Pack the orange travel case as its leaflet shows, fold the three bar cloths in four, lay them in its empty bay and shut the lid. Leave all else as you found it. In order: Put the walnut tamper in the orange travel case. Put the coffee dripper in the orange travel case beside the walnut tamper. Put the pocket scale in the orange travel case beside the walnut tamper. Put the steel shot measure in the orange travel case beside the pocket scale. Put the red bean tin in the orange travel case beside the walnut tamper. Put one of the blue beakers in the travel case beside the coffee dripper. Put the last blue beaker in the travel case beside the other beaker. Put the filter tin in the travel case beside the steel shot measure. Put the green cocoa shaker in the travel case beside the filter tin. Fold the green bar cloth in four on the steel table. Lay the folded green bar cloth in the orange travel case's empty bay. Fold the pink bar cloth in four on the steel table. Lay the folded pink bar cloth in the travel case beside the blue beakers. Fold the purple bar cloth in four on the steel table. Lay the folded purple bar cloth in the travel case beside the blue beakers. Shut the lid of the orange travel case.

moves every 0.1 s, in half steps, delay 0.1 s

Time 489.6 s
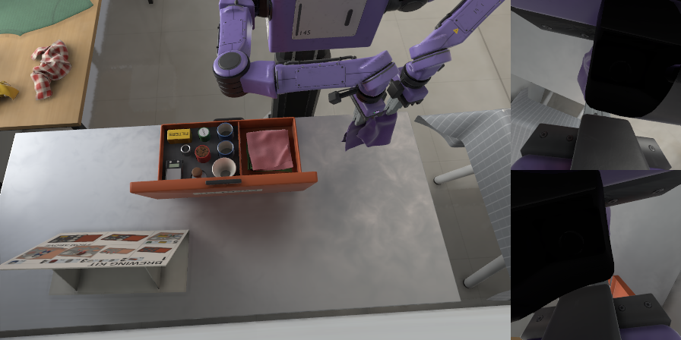C567 R569715374508600502532499405003e486676387 L592714381492600497467501594002e650628433

R485442533e472460504 L489440533e537506545
R508532481e516534499 L508532479e523548464
R518620447e544592497 L522620448
R515626457 L519626457
R504580480 L509578481
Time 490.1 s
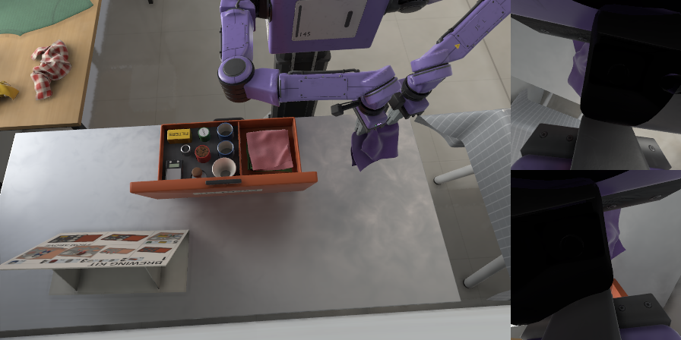C567 R571721369508600503532500405003e488681387 L594721377492600498467500595002e654634428

R496536502 L498534502
hold
hold
hold
hold
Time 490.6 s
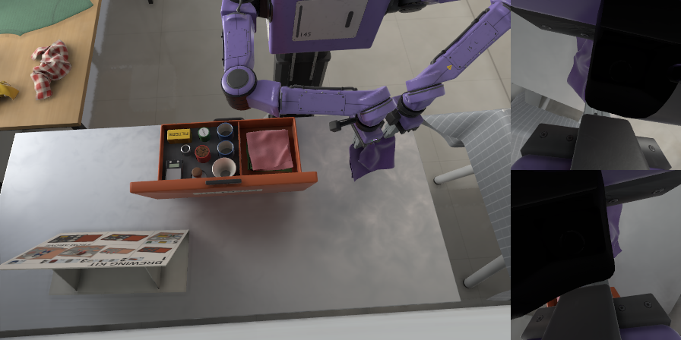C567 R570728369508600503532500405003e486683387 L594727377492600497467500595002e654634428

hold
L502502496
hold
hold
R498496504 L498496506
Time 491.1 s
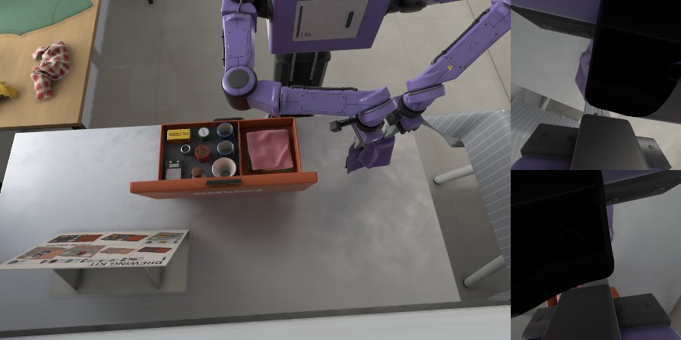C567 R571728368508600503532501405003e486683387 L594728376492600498467500594002e654634428

R498498504 L498498504
R498498504 L498498506
R498498506
hold
hold
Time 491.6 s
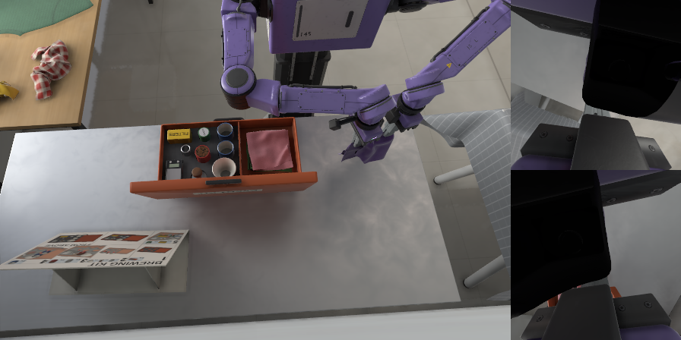C567 R570728369508600503532501405003e485683387 L594727377492600498467500594002e654634428

hold
hold
hold
hold
hold
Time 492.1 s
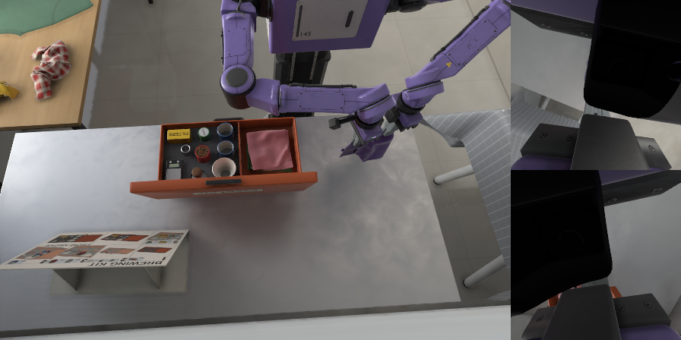C567 R570728369508600503532501405003e485683387 L594727377492600498467500594002e654634428

hold
hold
hold
hold
hold
